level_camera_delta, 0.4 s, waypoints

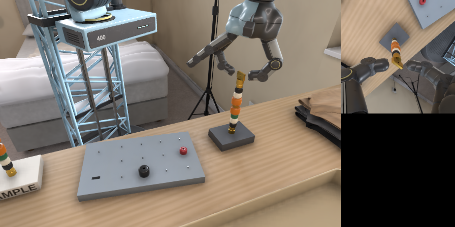R 174 254 543, -7 100 3, -89 -8 46, 33, tips 0 -30 158, 30 125 156, 0 26 161, -30 125 156. Camera 466, -1 56 83, 100 2 0

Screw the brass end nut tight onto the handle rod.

R499499498501422500486t500506499i500500500m500492500r500500500
